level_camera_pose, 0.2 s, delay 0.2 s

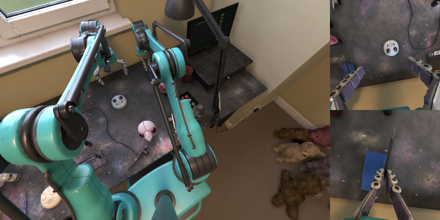R -120 710 700, 7 99 -13, -87 0 -49, 7. L -265 577 494, 0 100 0, -85 0 -53, 116. Camera 787, 0 88 47, 100 0 0
R470678425507599487413500451007 L434644373500600500415500447116

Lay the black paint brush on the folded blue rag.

R472685442507599488413500451000
